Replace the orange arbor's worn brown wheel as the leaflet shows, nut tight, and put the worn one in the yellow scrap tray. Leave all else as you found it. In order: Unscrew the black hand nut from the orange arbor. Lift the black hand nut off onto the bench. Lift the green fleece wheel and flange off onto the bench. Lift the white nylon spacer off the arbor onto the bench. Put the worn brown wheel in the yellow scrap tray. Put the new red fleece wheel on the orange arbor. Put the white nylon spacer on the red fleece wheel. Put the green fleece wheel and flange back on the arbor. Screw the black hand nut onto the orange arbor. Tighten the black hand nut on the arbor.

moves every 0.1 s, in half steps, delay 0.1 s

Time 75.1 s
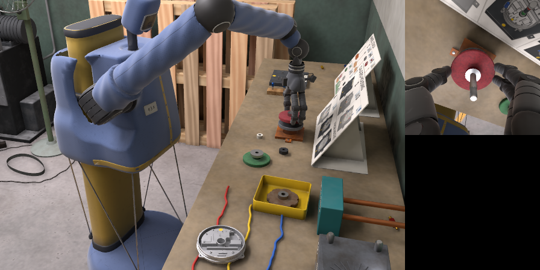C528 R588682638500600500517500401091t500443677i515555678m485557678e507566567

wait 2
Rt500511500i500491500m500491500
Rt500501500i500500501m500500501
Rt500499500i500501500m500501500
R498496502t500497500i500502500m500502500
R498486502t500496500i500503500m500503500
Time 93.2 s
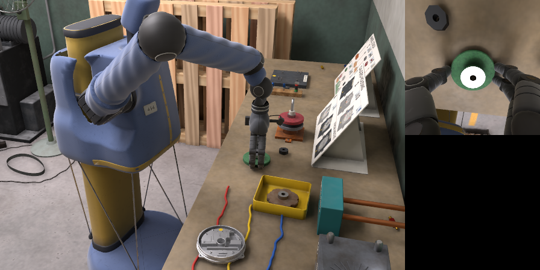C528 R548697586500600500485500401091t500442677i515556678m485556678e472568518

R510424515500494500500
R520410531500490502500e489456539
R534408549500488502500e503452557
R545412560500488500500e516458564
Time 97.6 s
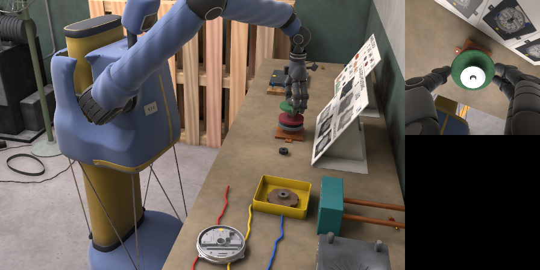C528 R588670638500600500517500401091t500442677i515556678m485556678e501557571

R498508502
R498506504
R500506504
R500504502
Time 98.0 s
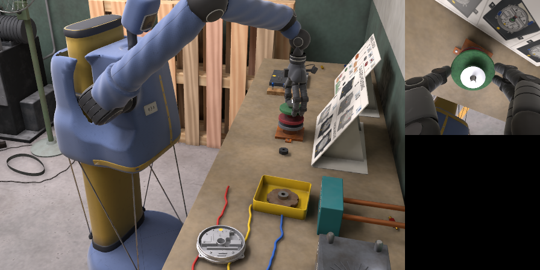C528 R588672638500600500517500401091t500442677i515556678m485556678e502558571

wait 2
Rt500510500i500492500m500491500
Rt500501500i500500501m500500501
R500500502t500499500i500502500m500502500
R498496504t500498500i500503500m500503500
R498488504t500497500i500504500m500504500
R500474502t500494500i500506500m500506500
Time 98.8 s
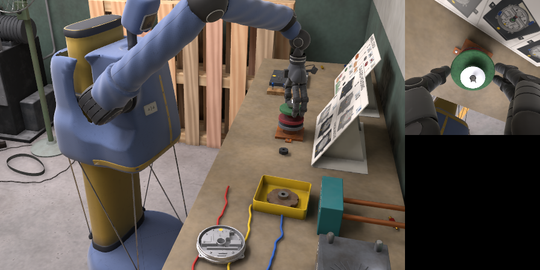C528 R588672638500600500517500401097t500440677i515559678m485559678e502558571

R500450502t500495500m500504500
R498428502500500498500
R496412500501502490500
R493408489500506482500
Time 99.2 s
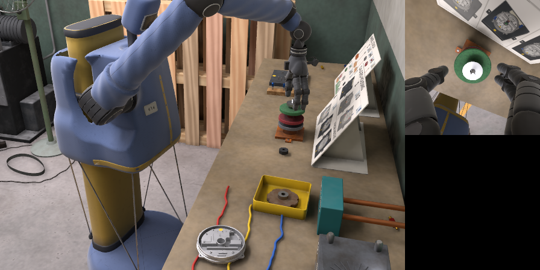C528 R588660638502600500517500401106t500435677i515564679m485563679e495551571

R484418464501506472500
R473440438502506466500e409470406
R466476417503508462500e400480393
R463508411501510460500e408500384
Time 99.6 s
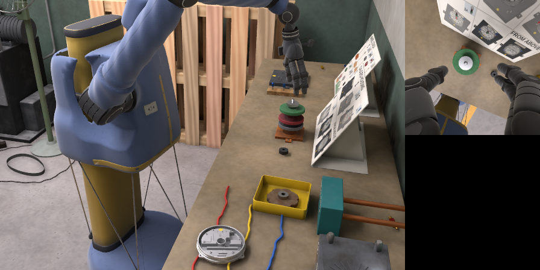C528 R584644627524597501511498401107t500434677i515564679m485563679e475544554

R464540413500510464500e429522386
R470564418502508470500e450534399
R474582430500508480500
R477592443501510492500
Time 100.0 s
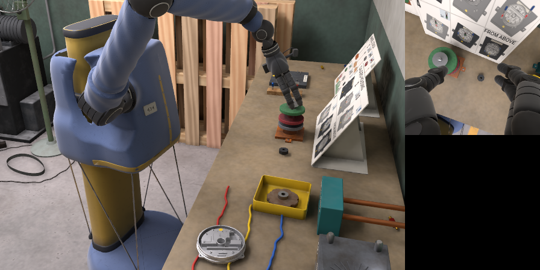C528 R578655608548588499504497400107t500434677i515564678m485563679e464550532

R483600460502510502500
R489598472503508508500e537544474
R494584483502506514500e540534489
R497562494502506516500
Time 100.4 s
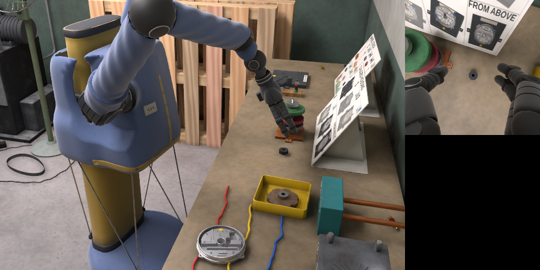C528 R575677599545589498497499400107t500434677i515564678m485563679e471559526

R498542500500504514500
R500524502501502510500
R500510502501502506500
hold
